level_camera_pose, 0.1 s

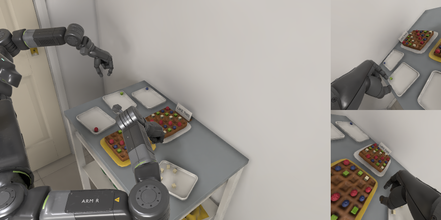R -15 753 706, 0 100 0, 73 0 69, 11, tips 15 28 125, 15 66 126, 6 43 73, -10 41 65, -22 39 59. L -241 652 1040, 0 100 1, -93 0 -37, 9, tips 15 -30 125, 15 -64 126, 7 -44 74, -10 -40 66, -21 -39 60. Base. Camera 827, 4 63 77, 100 -6 0
R496688427500600500573500569011t500500500i500500500m500500500r500500500l500500500 L440663510500600501407500463009t500500500i500500500m500500500r500500500l500500500 B500500500

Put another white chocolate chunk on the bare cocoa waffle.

R501688416500600500570500571011i500501500m500500501r500500501 Lm500500499
